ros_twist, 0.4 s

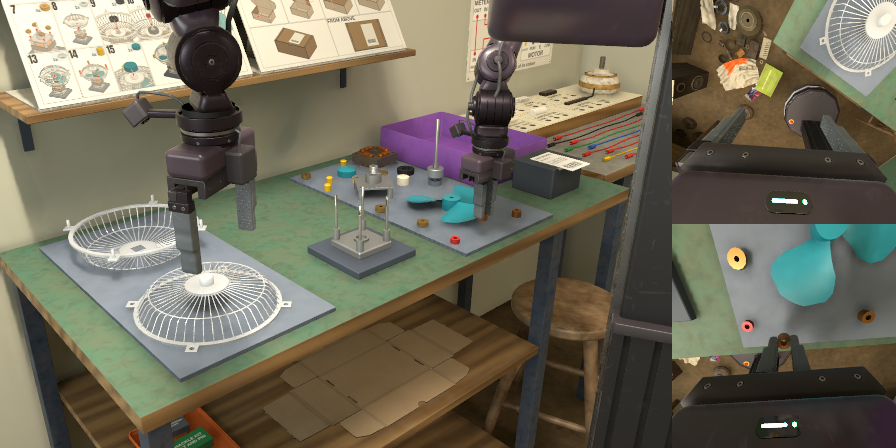R 191 -360 66, 1 1 -100, -46 -89 -1, 18. L 378 297 259, 0 0 -100, 0 -100 0, 110. Base. Camera -14 893 589, 35 -84 -41, -92 -38 -1

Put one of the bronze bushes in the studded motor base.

right_twist: {linear: {x: 0.157, y: 0.124, z: 0.132}, angular: {x: 0.00, y: 0.00, z: 0.00}}
right_gripper: {position: 0.000}
left_twist: {linear: {x: 0.000, y: 0.001, z: 0.000}, angular: {x: 0.00, y: 0.00, z: 0.00}}
left_gripper: {position: 0.110}
cmd_vel: {linear: {x: 0.000, y: 0.000}, angular: {z: 0.000}}
